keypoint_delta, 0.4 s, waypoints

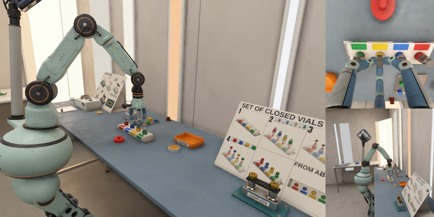R -131 417 1133, 0 100 0, -23 0 97, 14, tips 0 -15 146, 13 8 146, -14 8 146. Base. Camera 491, 0 28 96, 100 -2 0

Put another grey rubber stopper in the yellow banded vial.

R500488500502500490497500510t500494500i505502500m495502500 B500500500
